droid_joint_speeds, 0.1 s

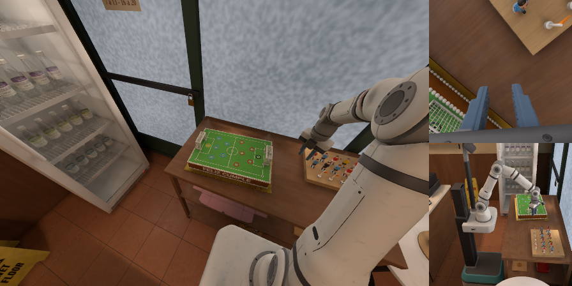R joints 6 20 108 0 52 28, 546 -48 157, 0 0 -100, -56 -83 0, 28. Torso joints 527. Base. Camera -2 181 679, 64 26 -72, 38 -92 0

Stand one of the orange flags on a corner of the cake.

[0.48, 0.17, -0.04, 0.02, -0.21, 1.18, 0.75, 0.000, 0.000, 0.000, 0.00]
